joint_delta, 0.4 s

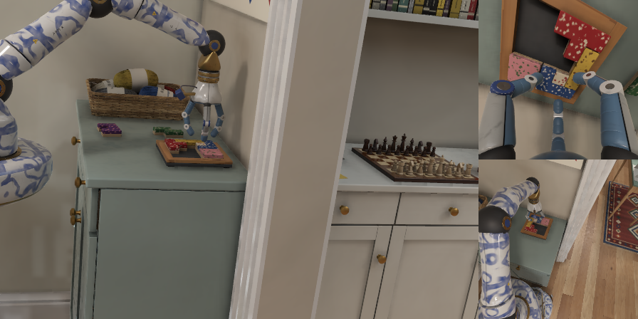R joints -1 44 -22 71 16 67 -82, 619 -109 66, 1 -1 -100, 48 88 0, 55, tips 0 -36 147, 31 17 147, -31 18 147. Torso joints 580. Base. Camera -399 -1575 541, 59 75 -29, 80 -59 12

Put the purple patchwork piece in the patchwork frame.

R412392539680449423442501t500500500i500500500m500500500 B500500500
